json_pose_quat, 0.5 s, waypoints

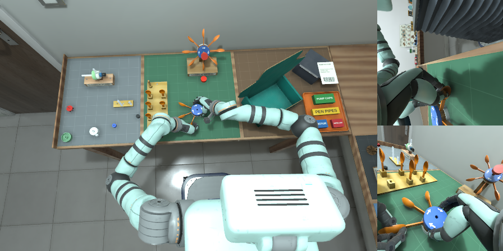R 495 87 30, -12 36 -92, 94 34 1, 47, tips 8 12 104, 18 73 105, 2 71 106. L 429 120 18, 52 -26 -81, 48 88 3, 0, tips 16 -36 103, 19 -43 106, 4 -42 105. Base. Camera 161 147 967, 27 -1 -96, -5 -100 0
{"right": {"position": [0.495, 0.087, 0.030], "rotation": [0.159, -0.565, -0.802, -0.116], "gripper": 0.047, "thumb": [0.008, 0.012, 0.104], "index": [0.018, 0.073, 0.105], "middle": [0.002, 0.071, 0.106]}, "left": {"position": [0.429, 0.120, 0.018], "rotation": [0.300, 0.242, 0.921, -0.062], "gripper": 0.000, "thumb": [0.016, -0.036, 0.103], "index": [0.019, -0.043, 0.106], "middle": [0.004, -0.042, 0.105]}, "base": [0.000, 0.000, 0.000]}

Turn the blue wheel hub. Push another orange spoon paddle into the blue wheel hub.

{"right": {"position": [0.498, 0.086, 0.031], "rotation": [0.163, -0.562, -0.803, -0.115], "gripper": 0.033, "thumb": [0.012, 0.026, 0.102], "index": [0.017, 0.059, 0.104], "middle": [0.004, 0.060, 0.104]}, "left": {"position": [0.427, 0.121, 0.017], "rotation": [0.302, 0.241, 0.920, -0.062], "thumb": [0.016, -0.034, 0.103], "index": [0.019, -0.046, 0.106], "middle": [0.003, -0.046, 0.104]}}
